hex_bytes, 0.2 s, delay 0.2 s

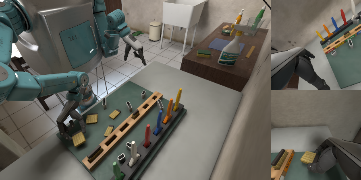R -248 505 305, 43 76 -50, -85 14 -51, 24, tips 15 19 124, 15 73 125, 6 44 65. L -12 390 668, 0 100 0, -89 0 46, 72, tips 15 12 123, 16 -106 124, 6 -44 74. Base. Camera 562, -2 67 75, 100 3 0

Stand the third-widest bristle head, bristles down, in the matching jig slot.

81977F8088347E09D8E5880580180180180F800800800800800800800800800800402800800800800800800800800800800800800
